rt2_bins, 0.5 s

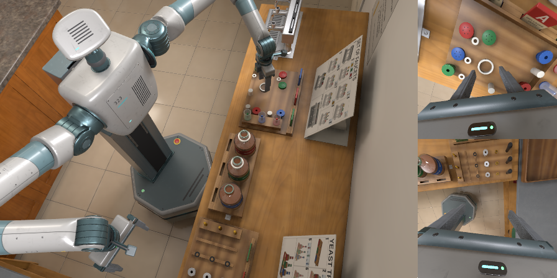R 427 -429 383, 0 0 -100, 0 -100 0, 128. L 408 521 63, -1 -1 -100, 75 -66 0, 69. Base. Camera 819 -334 1345, -34 31 -89, 84 52 -14

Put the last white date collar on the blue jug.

0 128 128 128 128 128 128 0 127 129 123 128 128 128 117 128 128 128
